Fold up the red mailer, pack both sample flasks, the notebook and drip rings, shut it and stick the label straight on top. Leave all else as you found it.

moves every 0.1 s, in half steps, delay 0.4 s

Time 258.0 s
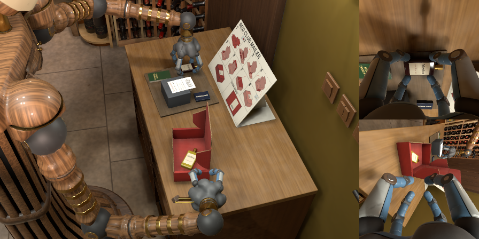C550 R519840469500550587571439536045t500467679i533500678m500532679r467500679e423842425 L503872655499600500551500586078t500549679i547501679m500451679r453500679e401780653

Li488494496m505511497r515507495
Li488493496r514508495
Lm506511497
Li487492496r514509495
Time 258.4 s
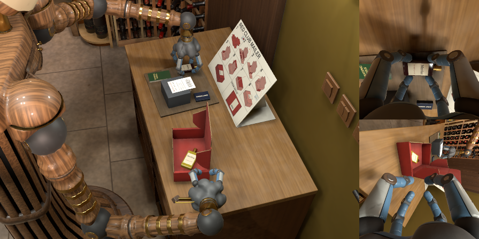C550 R519840469500550587571439536045t500467679i533500678m500532679r467500679e423842425 L503872655499600500551500586067t500544678i542504677m497457677r457496678e401780653

hold
L499496499m507512496r514510495
hold
Li487491495r514511495
hold
Li487490495m508512496r514512495
L497482497e504488504
L497458497e501476510
L499430499i488489495m510512496r514512495e500468514
L500408497e499460517
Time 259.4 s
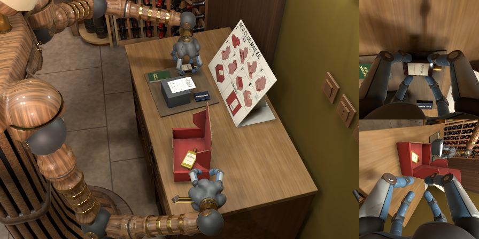C550 R519840469500550587571439536045t500467679i533500678m500532679r467500679e423842425 L503872655499600500551500586067t500544678i542503677m497457677r457497678e401780653

L498404489500496500500e497460517
L493414471500488500500i487488495e497470511
L486440450499478501500e497486506
L485472434499470501500i488488495m511512496
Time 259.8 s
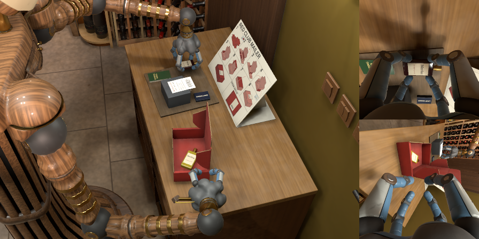C550 R519840469500550587571439536045t500467679i533500678m500532679r467500679e423842425 L503864655500600500551500586067t500544678i542503677m497457677r457497678e400775656

L483494426499466501500
L483498423500464500500
L480498423500464500500
L480498423499464501500m512512496
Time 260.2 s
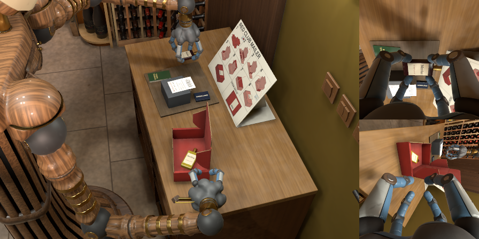C550 R519840469500550587570439536045t500467679i533500678m500532679r467500679e423841425 L501846649500600500543500590067t500544678i542502677m497457677r457497678e397768659

L480498423499466501500e510522488
L481498424499466501500
L481498424499464501500
L483498423499464501500
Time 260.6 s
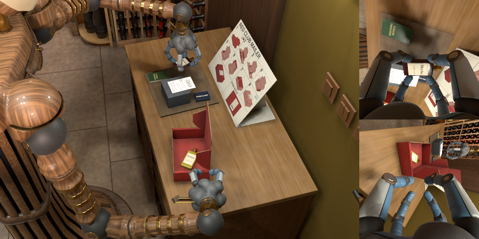C550 R519840469500550587571439536045t500467679i533500678m500532679r467500679e423842425 L497846632501600501516499599067t500544678i542502677m497457677r457497678e395774657

L481498424500466500500
L481498424500466500500
L481498424499466501500e521528478
L481498424499466501500e527504488
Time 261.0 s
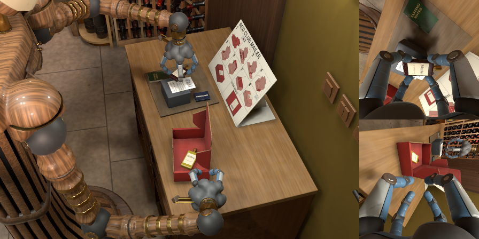C550 R519840469500550587571439536045t500467679i533500678m500532679r467500679e423842425 L493846616500600500488500599067t500544678i542502677m497457677r457497678e396780654

L481500424500464500500e530494494
L481498424500464500500e536488494
L482498416499466501500e541492489
L483498406499468501500e549506476
